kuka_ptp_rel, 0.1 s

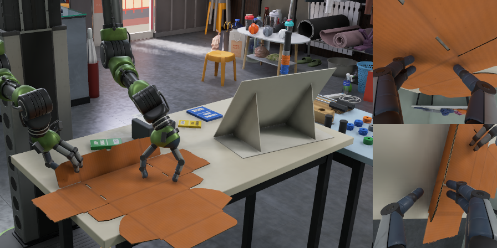R joints 1 -6 99 9 -107 -33, 445 -144 845, 34 48 -81, 78 34 53, 45, tips 0 -31 145, 12 30 146, -12 30 147. L joints -16 8 77 -27 -50 -101, 601 78 822, 25 -33 -91, 74 68 -5, 76, tips 0 46 145, 12 -47 146, -12 -46 147. Torso joints 714. Base. Camera 1690 -741 1555, -71 60 -38, 63 77 3

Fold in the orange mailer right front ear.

R: GRIP(44.8)
L: GRIP(76.7)
